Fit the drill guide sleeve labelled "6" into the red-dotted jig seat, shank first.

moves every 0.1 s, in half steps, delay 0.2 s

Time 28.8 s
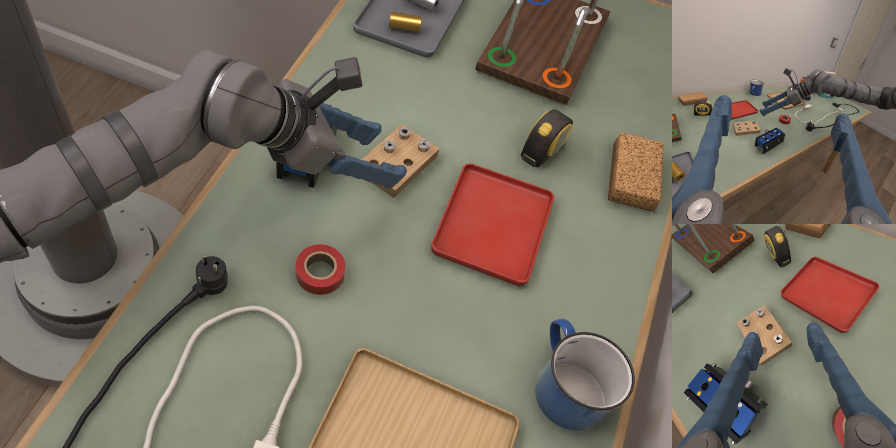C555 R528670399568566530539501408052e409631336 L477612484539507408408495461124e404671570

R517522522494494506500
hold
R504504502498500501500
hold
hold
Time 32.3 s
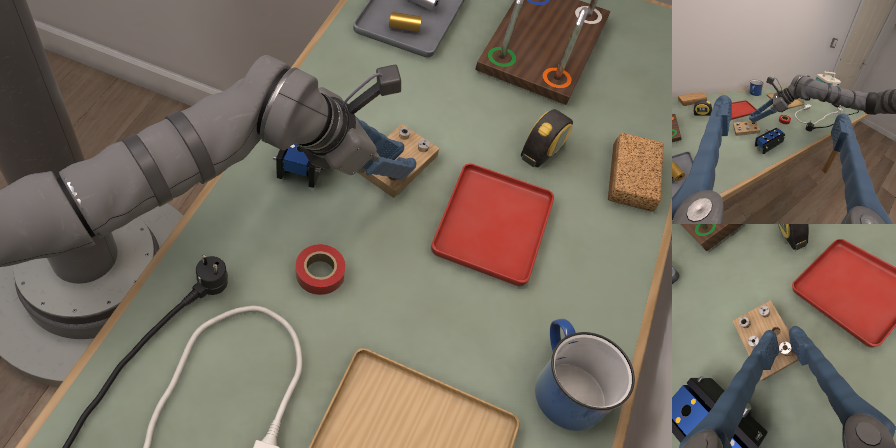C555 R534680405562572531545500411015e421638345 L477612484539507408408495461124e404671570

R441460527
R424480533
R417494538
R417498538
R424500533e467496486
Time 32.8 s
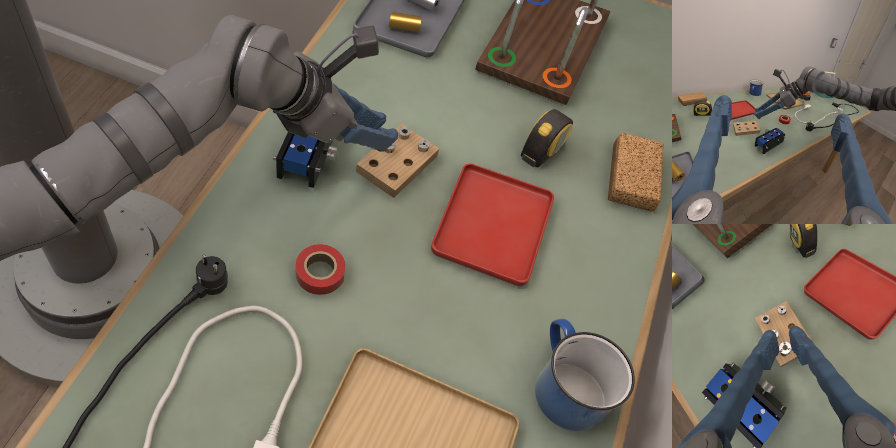C555 R525670409562572531545499411015e418634341 L477612484539507408408495461124e404671570

R432502531e470500491
R443508526
R454512521
R468516514
R482518509
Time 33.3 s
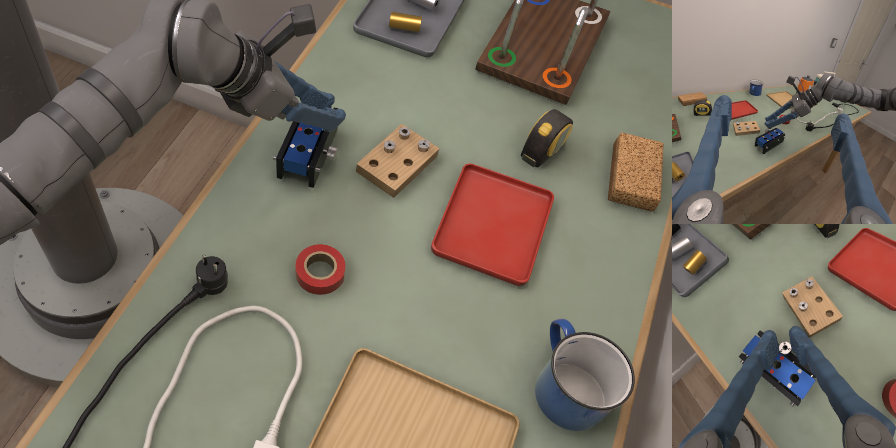C555 R509670417562572531545500411015e410633338 L477612484539507408408495461124e404671570

R492516506
hold
hold
hold
hold
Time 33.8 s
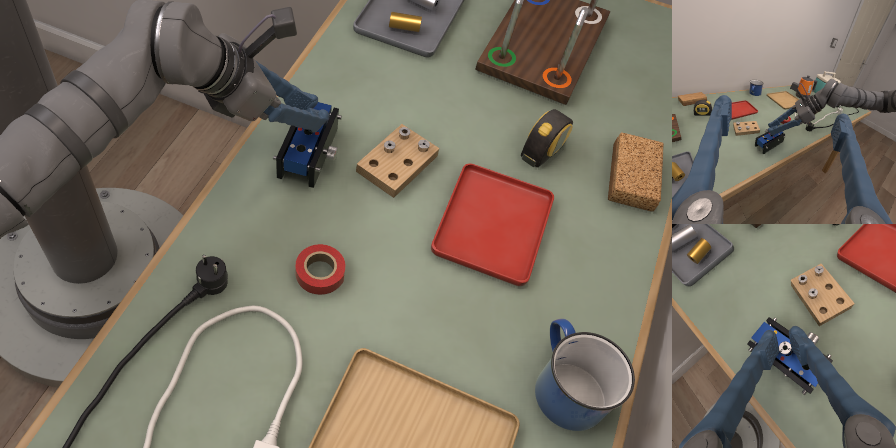C555 R505674419562572531545500411015e408634338 L477612484539507408408495461124e404671570

R500504500
R500506500
R499508498
R499510498
R500510500
R500510500
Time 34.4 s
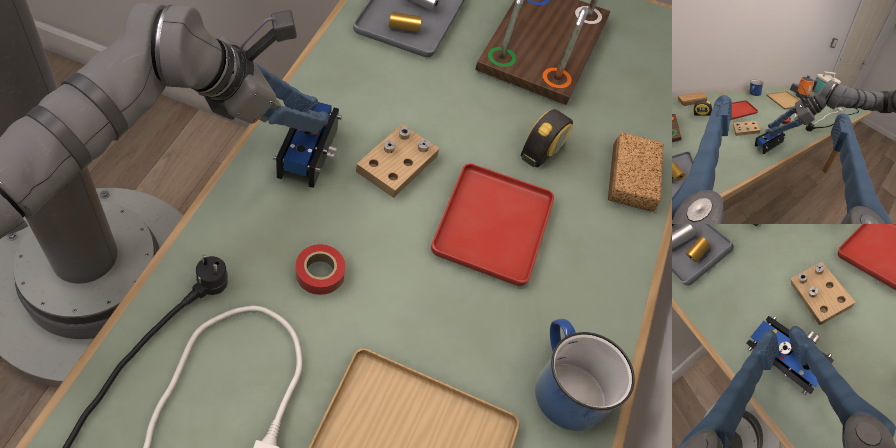C555 R505675419562572531545500411015e408634338 L477612484539507408408495461124e404671570

R500510500
R500510500
R500510500
R500510500
hold
